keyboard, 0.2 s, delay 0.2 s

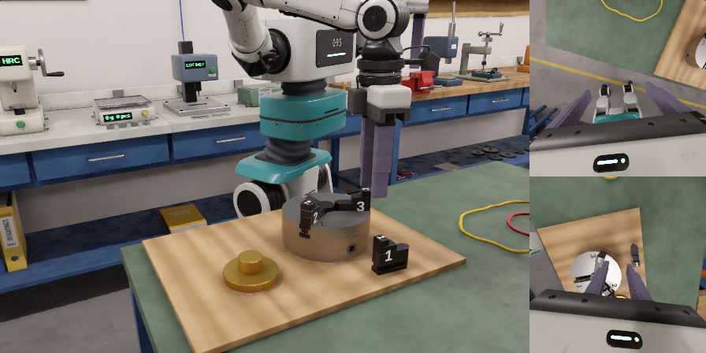R 174 253 662, 0 100 0, 13 0 -99, 41. L 335 101 1061, 0 100 0, -63 0 -78, 128. Base. Camera 394, -1 33 94, 100 3 0

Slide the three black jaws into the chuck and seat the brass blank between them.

R> d4 f19 s15 q4
